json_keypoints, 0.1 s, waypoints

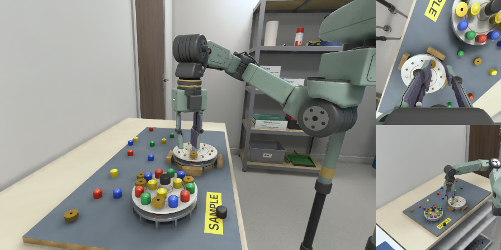R 611 75 111, 0 0 -100, 86 50 1, 33. Base. Camera 542 596 315, 13 -95 -28, -99 -14 2
{"arm": {"points": [610.9, 75.1, 231.1, 588.7, 62.2, 110.9, 634.1, 88.6, 111.2]}, "base": [0.0, 0.0, 0.000]}

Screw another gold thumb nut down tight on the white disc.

{"arm": {"points": [653.7, 96.5, 232.0, 647.6, 71.4, 111.9, 659.3, 122.6, 112.1]}, "base": [0.4, -0.8, 0.000]}
